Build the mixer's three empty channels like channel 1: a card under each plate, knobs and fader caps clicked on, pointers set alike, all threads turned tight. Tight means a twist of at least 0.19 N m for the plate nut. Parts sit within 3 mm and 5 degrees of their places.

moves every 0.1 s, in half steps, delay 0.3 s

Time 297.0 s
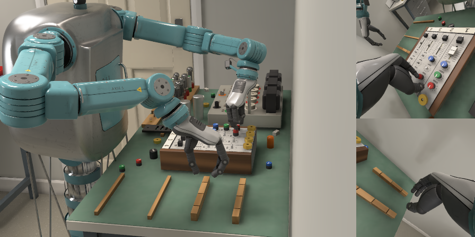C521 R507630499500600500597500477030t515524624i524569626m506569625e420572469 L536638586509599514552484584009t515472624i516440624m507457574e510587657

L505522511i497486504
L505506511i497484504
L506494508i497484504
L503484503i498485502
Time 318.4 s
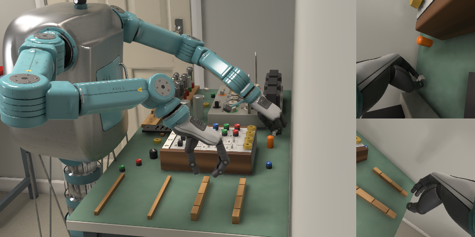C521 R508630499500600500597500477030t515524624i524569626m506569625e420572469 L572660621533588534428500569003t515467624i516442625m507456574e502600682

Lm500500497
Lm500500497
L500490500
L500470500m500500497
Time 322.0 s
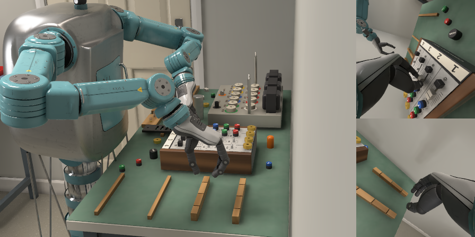C521 R508630499500600500597500477030t515524624i524569626m506569625e420572469 L506640589546588489523500597002t516466623i517442625m507455563e503594689

hold
hold
Lt501495499i500505498
Lt501500500i500501500
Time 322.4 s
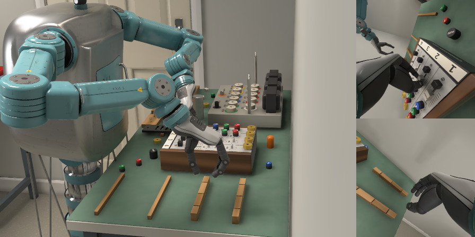C521 R508630499500600500597500477030t515524624i524569626m506569625e420572469 L506642589546588489523500597002t516466623i516442625m507455563e502595689

Lt500501500i500499500
Lt500501500i500498500
Lt500502500i500498500
Lt500503500i500497500
hold
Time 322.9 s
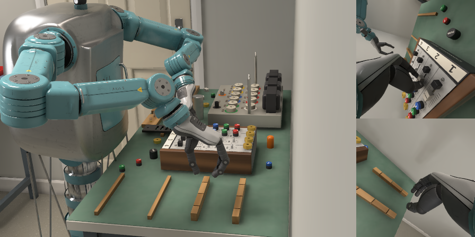C521 R508630499500600500597500477030t515524624i524569626m506569625e420572469 L506642589546588489523500597005t516467624i516440625m507455563e502595689

Lt500502500i500496500m500501504
Lt500502500i499497500m500501506
Li499497500m500500506
Lm499499504
Lt500501501m499499504
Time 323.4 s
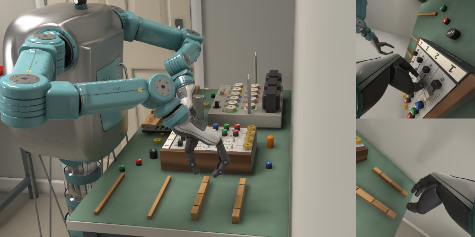C521 R508630499500600500597500477030t515524624i524569626m506569625e420572469 L506642589546588489523500597009t515470624i516437625m507455563e502596689

Lt500501501m500500502
Lm500500502
Lm500500502
L500490500
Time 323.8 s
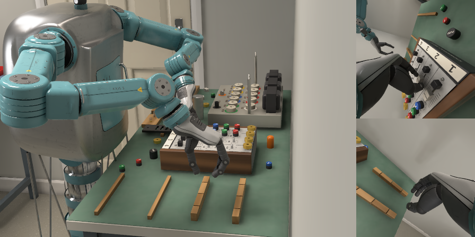C521 R508630499500600500597500477030t515524624i524569626m506569625e420572469 L506642589546588489523500597012t515472624i515434625m506455570e502595689

L500470500
L503464503508498514500m500501501
L510476509524496538500
L516488513533496553500m500501501
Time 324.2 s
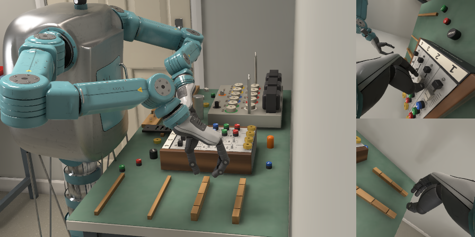C521 R508630499500600500597500477030t515524624i524569626m506569625e420572469 L506641589546588489523500597013t515472625i515433625m506455573e502595689

L516494513535494559500m500500501
L510498509528496547500e517474463
L502502504514498524500e509488479
L499508503
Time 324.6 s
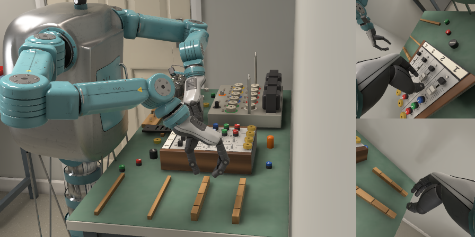C521 R508630499500600500597500477030t515524624i524569626m506569625e420572469 L507637592520598507521489597012t515472625i515434625m506457574e507586684

L499508503
L500510500
L499512498
L499514498
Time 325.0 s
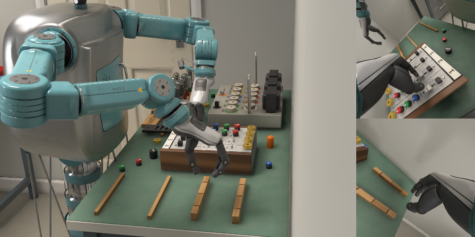C521 R508630499500600500597500477030t515524624i524569626m506569625e420572469 L507637593504598517522483596012t515472625i515433625m506456574e509583679

L500518500
L500524500
L500528500i499495502
L499530503i499493503
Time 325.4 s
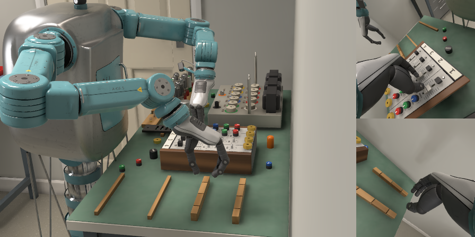C521 R508630499500600500597500477030t515524624i524569626m506569625e420572469 L507639593504599516522483596011t515472625i516437624m506456574e509584679

L500534506i498489504
L500536511i498486504
L500534515i497483505
L501534519i497480505
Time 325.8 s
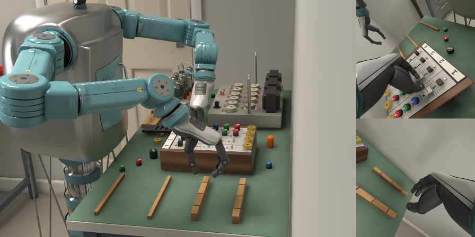C521 R507630499500600500597500477030t515524624i524569626m506569625e420572469 L507640591504599515522485596008t515472625i517443622m506456574e509585678

L502534521i497478505
L504534520i497477505
L503532518i497476504
L502524514i497476503
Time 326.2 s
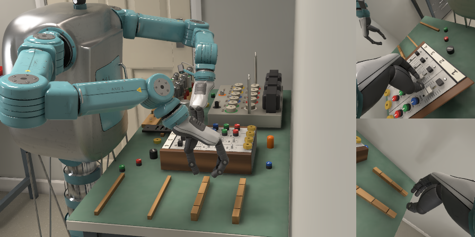C521 R507630499500600500597500477030t515524624i524569626m506569625e420572469 L507640592504599514522485596008t515472625i516442623m506456574e509585679

L502512510i497476503
L502500504i497478502
L500488500
L498480496
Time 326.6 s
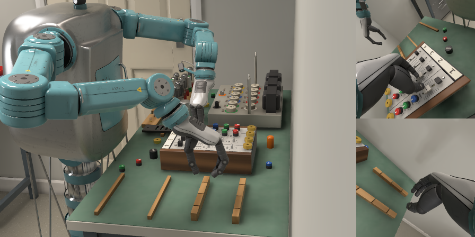C521 R507630499500600500597500477030t515524624i524569626m506569625e420572469 L507639593504599514522485596012t515472625i515435625m506456574e508585680

L499476498i501509499
L498482501i502517499
Li502516499
Li501509499
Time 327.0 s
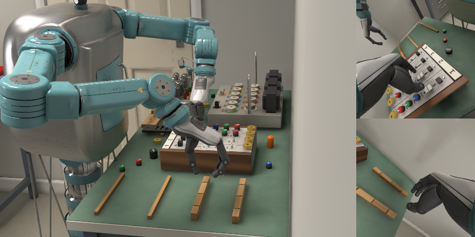C521 R508630499500600500597500477030t515524624i524569626m506569625e420573469 L507635593504599517522483596022t515472625i513415627m506456574e509583679

hold
hold
L502486514t500505500i500496500
L502472532499498503500
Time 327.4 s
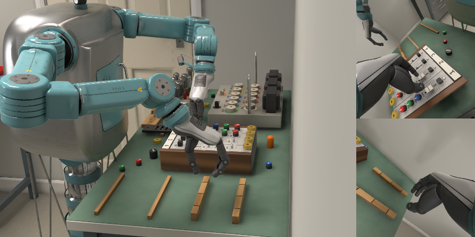C521 R508630499500600500597500477030t515524624i524569626m506569625e420572469 L507634593504598517522483596013t515472625i515433626m506456574e509582679

L506472560498496505500e482482562
L507484588498494505500e469484587
L509494605498494505500
L509500609497494508500
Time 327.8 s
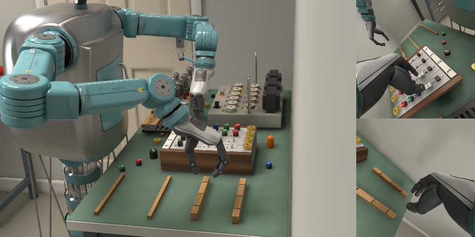C521 R508630499500600500597500477030t515524624i524569626m506569625e420572469 L507630598503599516521484596018t515476625i515430626m506456574e509580682

L508504612497494508500
L508506612499494507500
L509506611499494507500
L509506611499494507500
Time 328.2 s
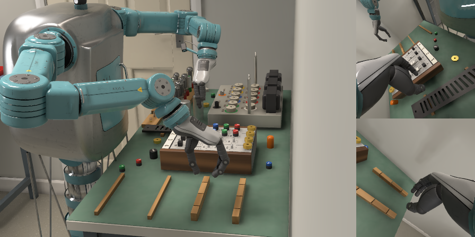C521 R508630499500600500597500477030t515524624i524569626m506569625e420572469 L509629620497599514517487598019t515477625i515429626m506456574e500578702

L508506612499494507500
L508506612499494507500
L509506611499492507500
L508508612498494505500
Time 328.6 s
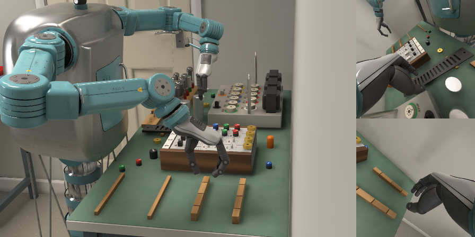C521 R508630499500600500597500477030t515524624i524569626m506569625e420572469 L511630644492599511514490599020t515477625i515429626m506456574e485577720

L508506612498494505500
L508506612499494507500
L509506611499494507500
L509506611498494505500
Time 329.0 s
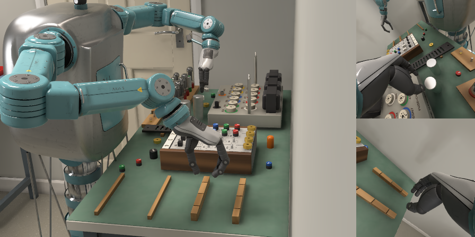C521 R508630499500600500597500477030t515524624i524569626m506569625e420572469 L513631668487599509509492599020t515477625i515429626m506456574e470573729

L508506612498494505500
L508508612496494506500
L509514609496494506500
L507524605499494507500
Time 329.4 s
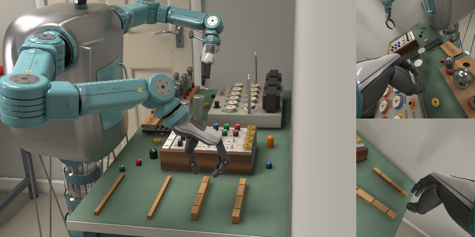C521 R508630499500600500597500477030t515524624i524569626m506569625e420572469 L515632692482598506504495600020t515477625i515429626m506456574e462570733

L507544595499494507500
L507562579498494505500
L505570554500496504500e544528480
L504570531500496504500
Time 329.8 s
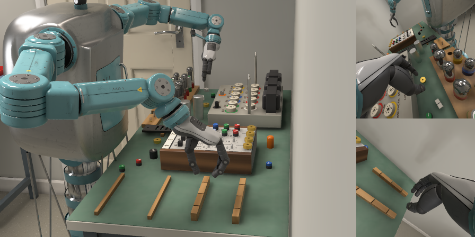C521 R508630499500600500597500477030t515524624i524569626m506569625e420572469 L516636715478597501500499600020t515477625i515429626m506456574e463571733

L503558512
L499544503
L501522502
L502508499
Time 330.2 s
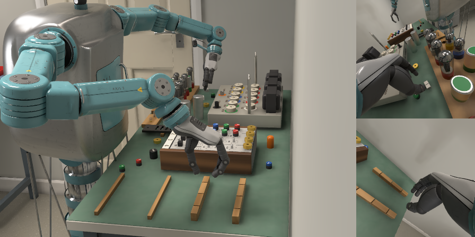C521 R508630499500600500597500477030t515524624i524569626m506569625e420572469 L517650725474597498496501600020t515477625i515429626m506456574e471577728

hold
hold
L489510500500498500500
L483520501
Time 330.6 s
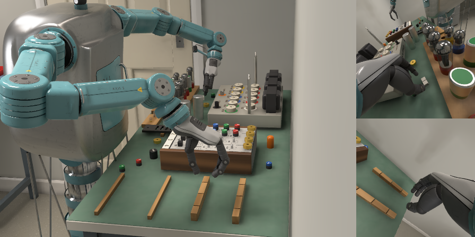C521 R508630499500600500597500477030t515524624i524569626m506569625e420572469 L517655725474597499496500600020t515477625i515429626m506456574e474580726

L486524502
L494522500
L497514499
hold
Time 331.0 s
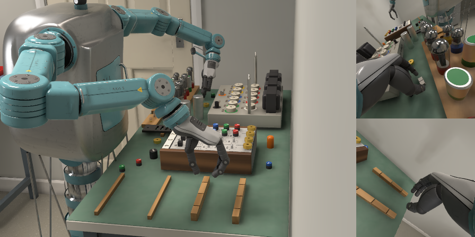C521 R508630499500600500597500477030t515524624i524569626m506569625e420572469 L515657726474597499495500600020t515477625i515429626m506456574e472580727

hold
hold
Lt500495500i500505500
Lt500493500i500507500
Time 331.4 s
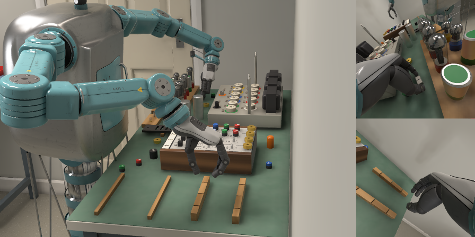C521 R508630499500600500597500477030t515524624i524569626m506569625e420572469 L514660725474597499495500600020t515477625i515429626m506456574e473581727

Lt500493500i500507500
Lt500494500i500508500
Lt500499499i500504499
Lt500494498i501508497m500500499
Lt501488497i502512496m500500497
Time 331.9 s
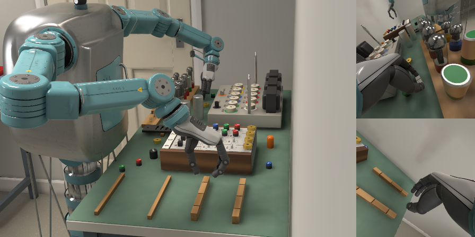C521 R508630499500600500597500477030t515524624i524569626m506569625e420572469 L514660725474597499495500600011t515472625i515435626m506456574e473581727

Lt501485496i502513496
Lm500500497
Li502513496m500500497
Lm500500497
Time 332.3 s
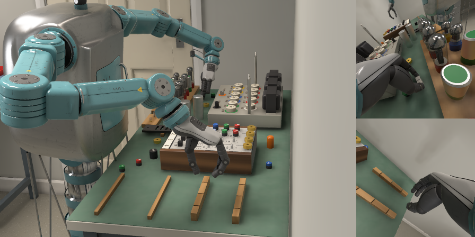C521 R508630499500600500597500477030t515524624i524569626m506569625e420572469 L514660725474597499495500600010t515472625i515438625m506456573e473581727

Lm500500497
hold
L500496500m500500497
L500478500
L502456499
